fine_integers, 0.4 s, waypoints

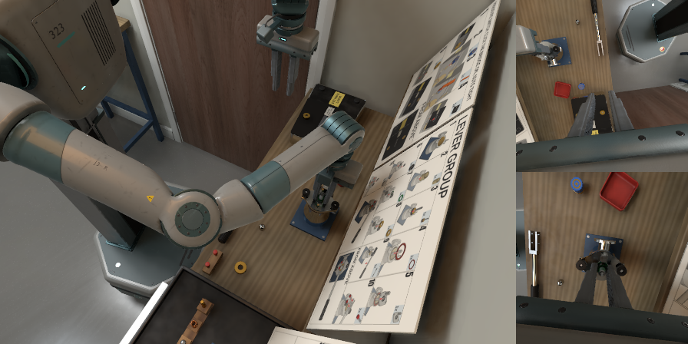R 695 -20 125, 0 1 -100, 98 -20 0, 19. L 535 149 317, 0 0 -100, -98 21 0, 28. Base. Camera 661 -497 903, -16 54 -83, 96 29 0
69541,-2000,12505,-24319,-19774,-58,1921,53489,14874,31702,19791,-24380,52,2760,0,0,0

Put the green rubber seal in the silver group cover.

69559,-2072,11452,-24345,-19787,-31,1538,53523,14847,31686,19793,-24384,39,2760,0,-3,-4
